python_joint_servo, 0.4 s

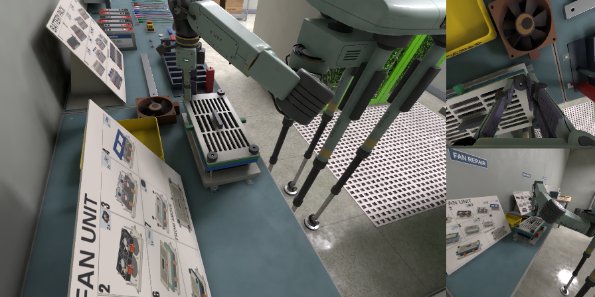R joints -57 108 66 110 64 106 -40, 630 -17 113, -1 0 -100, -36 -93 0, 23. Torso joints 567. Base. Camera 769 623 513, -29 -65 -70, -94 31 9
arm.servo_j([-0.993, 1.883, 1.147, 1.926, 1.110, 1.843, -0.694])
arm.gripper.move(0.023)
torso.move(0.567)
base.move(0.000, 0.000, 0.000)

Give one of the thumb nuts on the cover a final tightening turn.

arm.servo_j([-0.987, 1.879, 1.142, 1.925, 1.119, 1.841, 0.299])
arm.gripper.move(0.012)
